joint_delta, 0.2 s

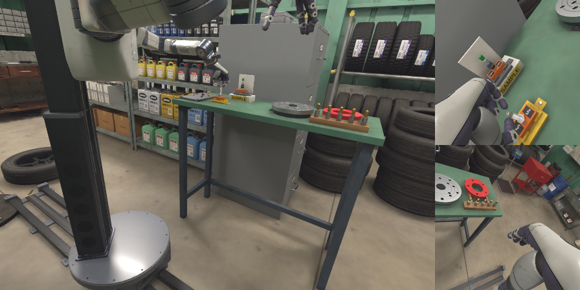R joints 91 56 -56 105 72 -97 42, 555 -286 1209, 0 0 -100, 100 0 0, 96, tips 15 -12 123, 21 106 124, 4 106 125, -13 107 122, -28 104 102. L joints 70 68 -76 117 46 -77 73, 536 328 963, -1 0 -100, -94 -35 1, 7, tips 17 -31 106, 18 -63 108, 7 -43 74, -10 -40 66, -21 -39 60. Torso joints 711. Base. Camera 228 -903 1129, 23 90 -38, 97 -22 5

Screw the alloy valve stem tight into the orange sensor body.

R501499500499500499500500 L510422486476467315731500t500500500i500500500m500500500r500500500l500500500 B500500500
